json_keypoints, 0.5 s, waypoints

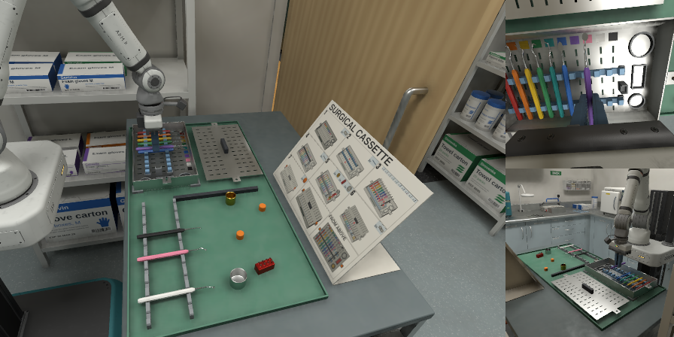R 434 151 71, 0 -1 -100, 0 -100 1, 8. Base. Camera 436 -720 640, 29 75 -60, 95 -29 10
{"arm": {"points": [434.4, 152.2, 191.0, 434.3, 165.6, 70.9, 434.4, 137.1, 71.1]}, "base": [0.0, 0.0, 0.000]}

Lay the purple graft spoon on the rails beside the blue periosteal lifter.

{"arm": {"points": [435.8, 170.7, 163.7, 435.7, 180.8, 43.7, 435.8, 160.4, 43.7]}}
